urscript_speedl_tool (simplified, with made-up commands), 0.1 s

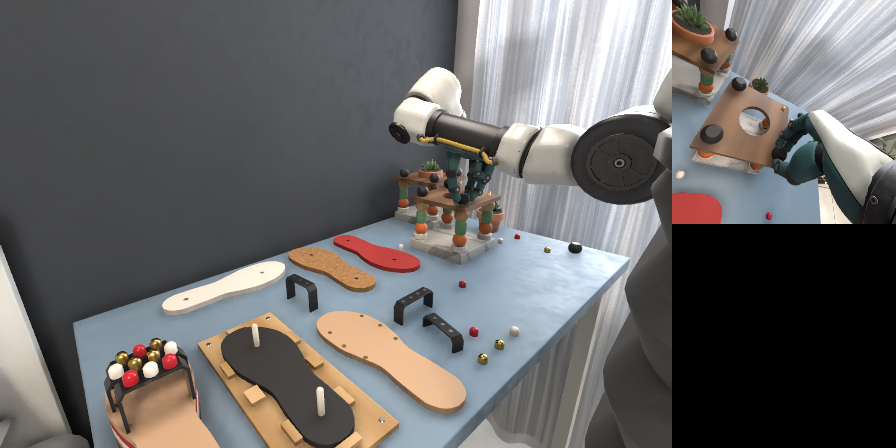R 256 195 710, -1 100 1, 91 0 42, 18, tips 15 30 124, 24 63 125, 6 63 124, -10 43 56, -22 41 51. Base. Camera 346, -1 33 94, 100 4 0

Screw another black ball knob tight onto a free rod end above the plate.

speedl(in_tool([-0.002, -0.003, 0.000, 0.00, -0.01, -0.41]), a=5)
rq_move(244)
set_thumb([-0.009, -0.053, 0.011])
set_index([0.006, 0.030, 0.005])
set_middle([0.000, 0.016, 0.001])
set_ring([0.000, 0.000, 0.000])
set_little([0.000, 0.000, 0.000])
set_base([0.000, 0.000, 0.00])
